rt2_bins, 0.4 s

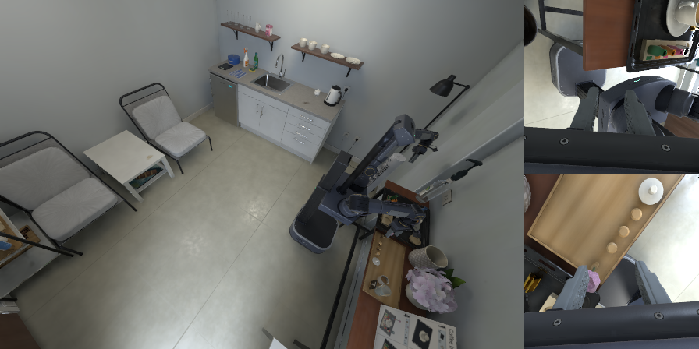R 301 -301 1161, 14 -15 -98, -76 -65 -1, 55. L 320 417 1216, 0 -57 -82, 0 -82 57, 31. Base. Camera -259 -1094 2167, -27 55 -79, 83 54 9

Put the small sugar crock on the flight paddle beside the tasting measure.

0 139 57 114 117 119 128 129 128 128 128 128 128 128 184 128 128 128
